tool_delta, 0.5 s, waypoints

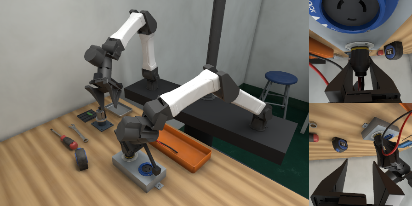R -187 460 746, 2 65 -76, 92 -32 -24, 58. L -102 559 604, -57 60 56, -68 3 -73, 37. Camera 1433, 0 51 86, 100 1 0

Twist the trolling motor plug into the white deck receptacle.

R500500500500500500500 L498503500499499501521
